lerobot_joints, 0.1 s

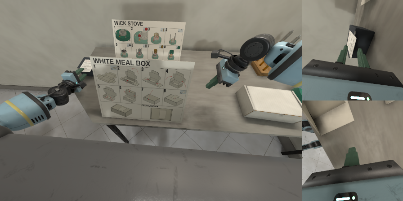R joints 113 52 -91 97 96 -74 -38, 540 -245 138, 4 26 -96, 99 -15 0, 0. L joints 55 65 -52 92 -40 -23 21, 634 457 80, 98 0 -21, -21 1 -98, 30. Torso joints 404. Base. Head 5 58. Camera 184 6 534, 53 4 -85, 8 -100 0
{"right_j1.pos": 112.9, "right_j2.pos": 51.7, "right_j3.pos": -90.7, "right_j4.pos": 96.6, "right_j5.pos": 96.4, "right_j6.pos": -74.2, "right_j7.pos": -37.9, "right_grip.pos": 0, "left_j1.pos": 54.7, "left_j2.pos": 64.7, "left_j3.pos": -52.3, "left_j4.pos": 91.7, "left_j5.pos": -40.1, "left_j6.pos": -23.3, "left_j7.pos": 21.2, "left_grip.pos": 27, "t1.pos": 403.6, "forward.pos": 0.0, "left.pos": 0.0, "turn_left.pos": 0.0, "pan.pos": 4.8, "tilt.pos": 57.8}

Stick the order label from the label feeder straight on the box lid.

{"right_j1.pos": 112.9, "right_j2.pos": 51.7, "right_j3.pos": -90.7, "right_j4.pos": 96.5, "right_j5.pos": 96.4, "right_j6.pos": -74.2, "right_j7.pos": -37.9, "right_grip.pos": 0, "left_j1.pos": 56.6, "left_j2.pos": 63.1, "left_j3.pos": -52.9, "left_j4.pos": 89.5, "left_j5.pos": -38.9, "left_j6.pos": -22.1, "left_j7.pos": 19.7, "left_grip.pos": 27, "t1.pos": 403.7, "forward.pos": 0.0, "left.pos": 0.0, "turn_left.pos": 0.0, "pan.pos": 4.8, "tilt.pos": 57.8}
